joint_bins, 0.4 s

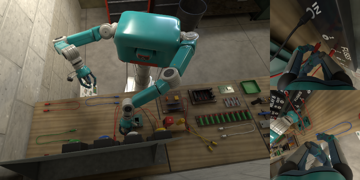R joints 41 73 -8 124 -87 84 25, 432 -281 1109, 43 43 -79, -73 -35 -59, 0, tips 0 22 80, 15 0 123, 0 -8 98, -15 0 123. L joints 99 5 -104 49 -105 54 102, 645 -39 926, 62 1 -78, 72 40 57, 0, tips 0 -22 80, 11 0 123, 0 8 98, -10 0 123. Torso joints 443. Base. Camera 755 34 1860, -41 -6 -91, -17 98 1

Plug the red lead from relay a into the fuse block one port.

128 128 128 128 128 128 128 0 128 128 128 128 128 128 128 128 128 128 128 128 127 127 129 123 129 128 124 0 128 128 128 128 128 128 128 128 128 128 128 128 128 128 128 128
